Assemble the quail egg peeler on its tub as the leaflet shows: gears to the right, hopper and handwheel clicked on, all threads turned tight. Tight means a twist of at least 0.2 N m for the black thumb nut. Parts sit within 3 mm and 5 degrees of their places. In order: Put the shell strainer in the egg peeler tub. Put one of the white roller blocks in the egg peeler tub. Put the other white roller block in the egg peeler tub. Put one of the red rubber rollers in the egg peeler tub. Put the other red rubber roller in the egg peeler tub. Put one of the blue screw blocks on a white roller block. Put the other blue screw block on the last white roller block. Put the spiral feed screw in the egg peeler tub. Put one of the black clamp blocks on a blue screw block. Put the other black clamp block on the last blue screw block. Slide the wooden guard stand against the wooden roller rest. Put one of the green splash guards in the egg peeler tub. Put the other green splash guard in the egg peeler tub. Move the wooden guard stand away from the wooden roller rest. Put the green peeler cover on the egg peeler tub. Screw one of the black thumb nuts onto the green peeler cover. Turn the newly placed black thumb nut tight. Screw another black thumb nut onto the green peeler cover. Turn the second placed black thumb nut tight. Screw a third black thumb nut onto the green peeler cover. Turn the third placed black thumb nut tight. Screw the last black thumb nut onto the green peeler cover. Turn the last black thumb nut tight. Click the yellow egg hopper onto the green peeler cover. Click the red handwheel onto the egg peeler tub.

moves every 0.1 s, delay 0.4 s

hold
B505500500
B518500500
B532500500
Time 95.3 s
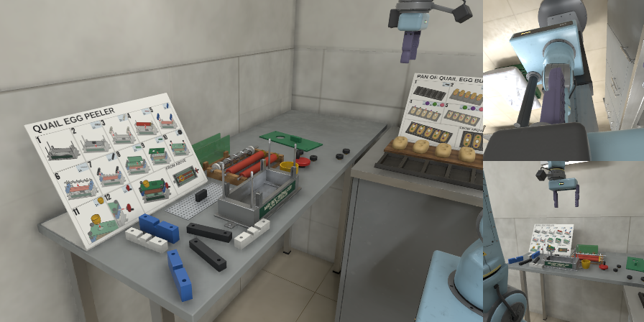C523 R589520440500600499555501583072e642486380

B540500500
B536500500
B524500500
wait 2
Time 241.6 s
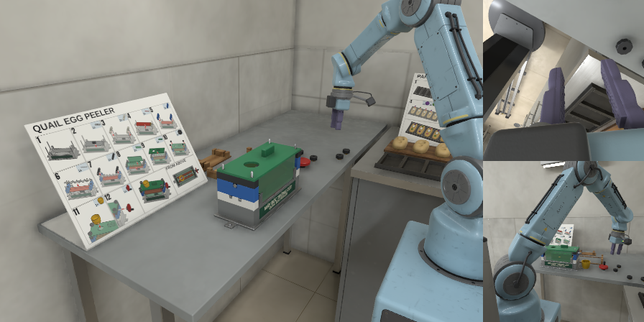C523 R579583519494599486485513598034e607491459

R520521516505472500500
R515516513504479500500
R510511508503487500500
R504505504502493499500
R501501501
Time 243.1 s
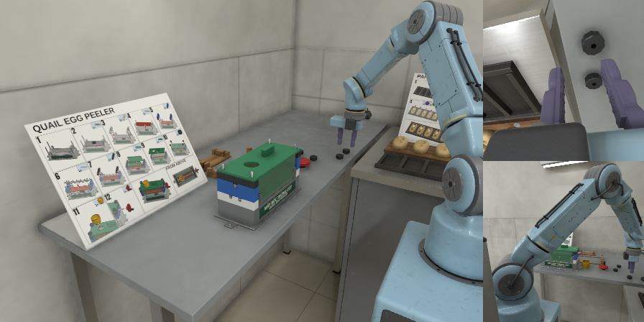C523 R595603535500600500417500555034e617503473

R499513501
R499507501
R499502501
hold
hold
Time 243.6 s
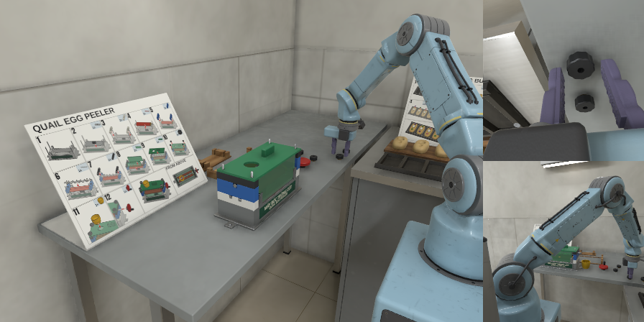C523 R592613537500600500417500555034e615509478

R500500500500500500466
hold
hold
hold
hold
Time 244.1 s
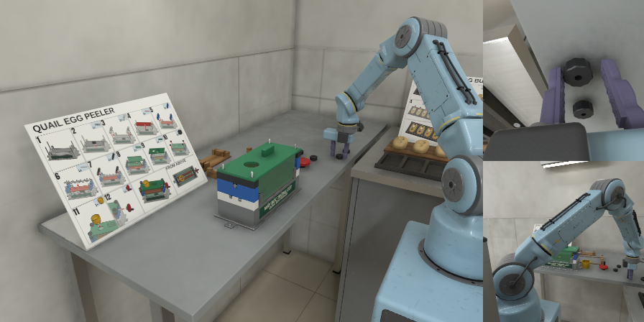C523 R592615538500600500417500555034e614511479

hold
hold
hold
R499490499
R498480497500499500500
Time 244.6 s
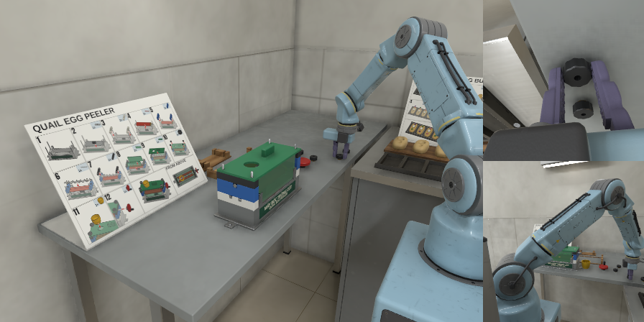C523 R592615538500600500417500555026e614511479

R492474488500496500500
R484475479500492500500
R475476469500488500500
R470478463499486500500
R467478459499484500500
R468478459500484500500
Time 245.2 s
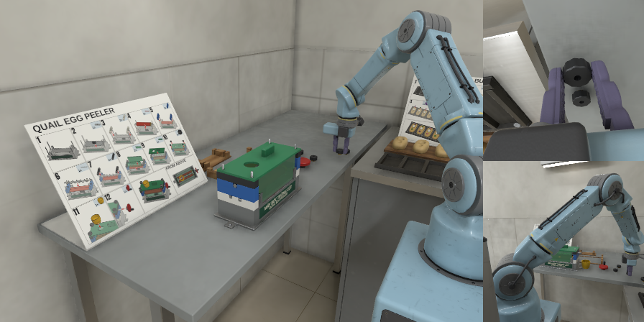C523 R590608536500600500415500553026e614506475

R468477459500485500500
R468478459499485500500
R468478460499484500500
R468478459500484500500
R468478459500485500500
